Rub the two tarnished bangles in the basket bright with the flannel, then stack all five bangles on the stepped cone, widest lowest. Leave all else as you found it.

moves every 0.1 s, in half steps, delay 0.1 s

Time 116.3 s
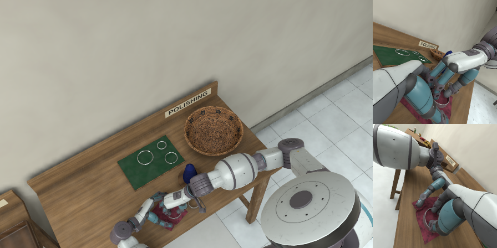C555 R471899404494600499400494496025t522537652i530581655m506583655e605855453 L465901406585553508503510401118t524508652i530370653m506370654e482892286

Rm495528504
hold
Rt505460501i502515502
Rt506460501
hold
Rt505462501
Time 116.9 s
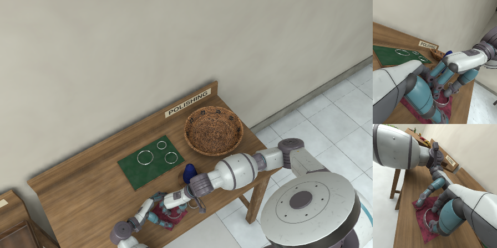C555 R471899405494600500400494496025t522536652i530581654m506582655e605855453 L465901406585553508503510401118t524508652i530370653m506370654e482892286

Ri502516503 Lt493499499
Rt505463502
Rm496527504
Lt493499500
hold
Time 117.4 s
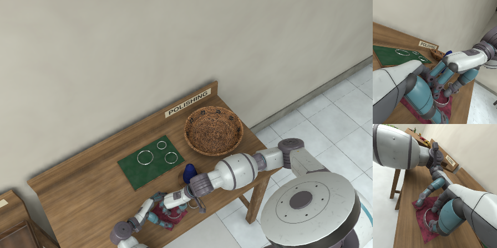C555 R471899405494600500400494496025t522537652i530581654m506583655e605855453 L465901406584553508503511401119t524509652i530370653m506370654e482892286

hold
Ri503516503
Rm496526504 Lm497502501
Ri503517503
Rt505462501
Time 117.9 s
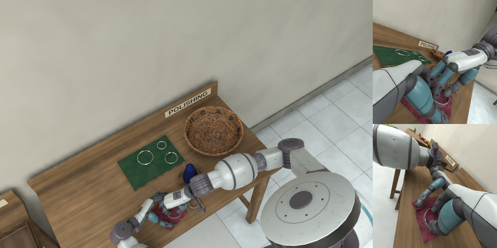C555 R471899405494600500400494496025t522537652i530581655m506582655e605855453 L465901406584553508503511401118t525508652i530370653m506370655e482892286

Ri503517502
hold
Rt505461501i503517502
Rm497525504
hold
Ri503517502
R500506500t504460502
R500500500 Lm496502500
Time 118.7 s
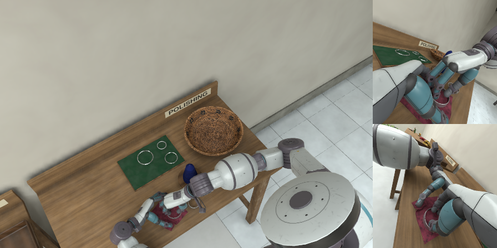C555 R471899405494600500400494497025t523537652i530582655m506583655e605855453 L465901406584553508503511401118t525508652i530370653m506370655e482892286

Rt503460502
Ri502517502
R499508502t504460501m496525504
R499512504i501517502
R498512522m496524504
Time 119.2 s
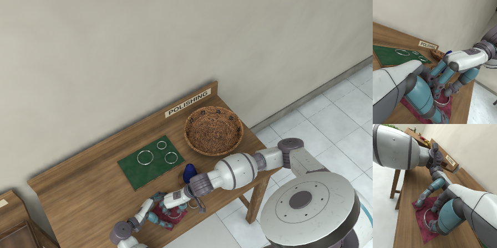C555 R471898405494600500400494496025t522536653i531582655m506582655e605855453 L465901406585553508503510401118t524508652i530370653m506370654e482892286

R496512536
R499512496m497524504e496500499
R503512443t504461500i501517502e484520483
R500512475e494510492
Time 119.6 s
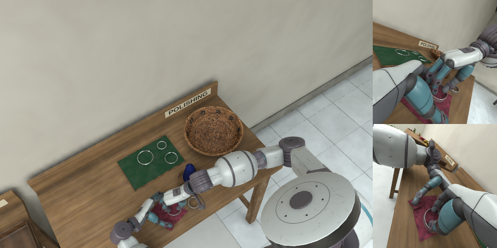C555 R470898407494600499400494496025t522536653i530582655m505582655e605854454 L465901406585553508503510401119t524509652i530370653m506370654e482892286

R497512543e510486511
R500512525e505494505
R505512458t503462501e488520484
R502512478i501516502e494512492 Lm496502501
